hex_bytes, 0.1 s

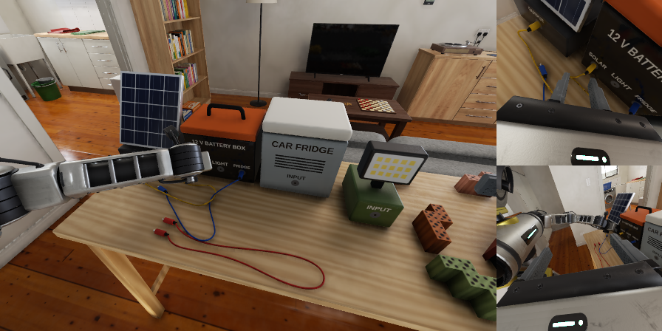R 220 137 87, -94 7 35, 35 5 94, 110. L -177 388 470, -26 67 69, 94 0 35, 36. Base. Camera 491, 0 62 78, 100 0 0

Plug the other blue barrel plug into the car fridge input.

80080080080080080000084673D8468BA805766AC2800800800
